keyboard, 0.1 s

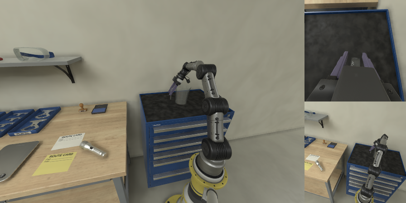R 150 378 849, -48 88 -2, -3 0 100, 46. Camera 534, 0 48 88, 100 0 0

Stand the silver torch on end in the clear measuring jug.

> z9
